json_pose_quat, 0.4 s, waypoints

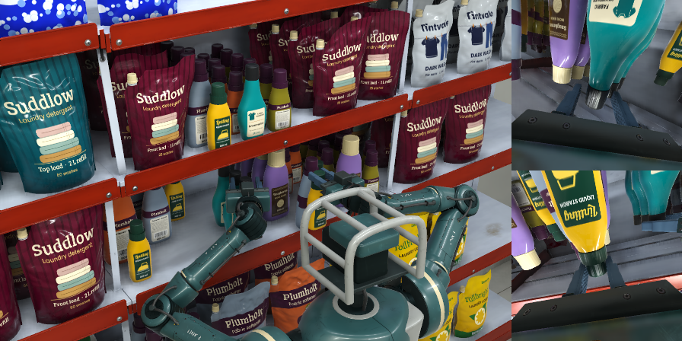R 408 -196 1248, 100 0 0, 0 100 0, 31. L 521 -36 1223, 87 -49 0, 49 87 -1, 56. Base. Camera -830 854 2121, 73 -50 -47, -56 -83 0
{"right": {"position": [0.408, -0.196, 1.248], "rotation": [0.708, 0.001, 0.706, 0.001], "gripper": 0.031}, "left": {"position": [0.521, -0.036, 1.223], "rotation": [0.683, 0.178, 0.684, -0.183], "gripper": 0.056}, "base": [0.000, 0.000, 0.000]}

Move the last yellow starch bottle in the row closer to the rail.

{"right": {"position": [0.408, -0.196, 1.249], "rotation": [0.709, 0.001, 0.706, 0.001], "gripper": 0.000}, "left": {"position": [0.503, -0.020, 1.222], "rotation": [0.686, 0.168, 0.688, -0.169]}}
